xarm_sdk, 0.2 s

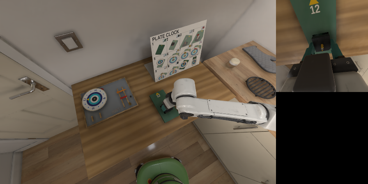R 634 -25 52, 0 0 -100, 27 -96 0, 55. Base. Head -10 64. Camera 503 184 597, 43 -8 -90, -17 -98 0
arm.set_servo_cartesian([634.2, -24.6, 51.8, 179.8, 0.2, 15.4])
arm.set_gripper_position(496)
base.move(0.0, 0.0, 0.0)
head.move(-10.0, 64.1)

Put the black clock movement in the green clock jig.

arm.set_servo_cartesian([634.2, -24.5, 48.4, 179.9, 0.2, 15.5])
arm.set_gripper_position(405)
base.move(0.1, -0.2, 0.0)
